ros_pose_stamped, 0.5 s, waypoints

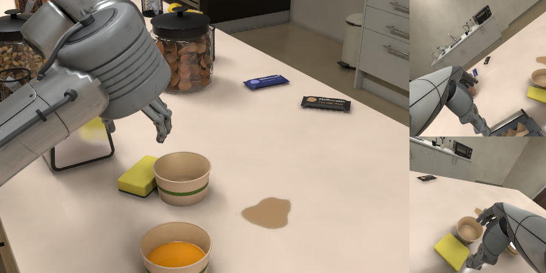R 573 69 152, 17 14 -98, 74 -67 3, 86, tips 10 0 133, 25 102 135, 6 102 135, -11 103 131. L 571 311 357, 0 0 -100, -100 0 0, 104, tips 9 10 133, 25 -112 135, 7 -113 135, -11 -113 131. Camera 259 -770 614, 42 77 -48, 87 -48 -2
right_pose: {position: {x: 0.5726, y: 0.0694, z: 0.1517}, orientation: {x: -0.909, y: -0.402, z: -0.106, w: 0.031}}
right_gripper: {position: 0.0863}
right_thumb: {thumb_x: 0.0103, thumb_y: -0.0003, thumb_z: 0.1334}
right_index: {index_x: 0.0248, index_y: 0.1021, index_z: 0.1355}
right_middle: {middle_x: 0.0064, middle_y: 0.1023, middle_z: 0.1353}
right_ring: {ring_x: -0.0113, ring_y: 0.1033, ring_z: 0.1313}
left_pose: {position: {x: 0.5706, y: 0.3114, z: 0.3566}, orientation: {x: 0.707, y: -0.707, z: -0.001, w: 0.001}}
left_gripper: {position: 0.1037}
left_thumb: {thumb_x: 0.0088, thumb_y: 0.0100, thumb_z: 0.1331}
left_index: {index_x: 0.0249, index_y: -0.1124, index_z: 0.1348}
left_middle: {middle_x: 0.0065, middle_y: -0.1126, middle_z: 0.1353}
left_ring: {ring_x: -0.0113, ring_y: -0.1132, ring_z: 0.1313}

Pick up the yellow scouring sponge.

right_pose: {position: {x: 0.5800, y: 0.1606, z: 0.0748}, orientation: {x: -0.946, y: -0.290, z: -0.141, w: 0.042}}
right_gripper: {position: 0.0864}
right_thumb: {thumb_x: 0.0104, thumb_y: 0.0001, thumb_z: 0.1333}
right_index: {index_x: 0.0248, index_y: 0.1023, index_z: 0.1354}
right_middle: {middle_x: 0.0064, middle_y: 0.1027, middle_z: 0.1353}
right_ring: {ring_x: -0.0114, ring_y: 0.1040, ring_z: 0.1313}
left_pose: {position: {x: 0.5709, y: 0.3113, z: 0.3563}, orientation: {x: 0.707, y: -0.707, z: -0.001, w: 0.000}}
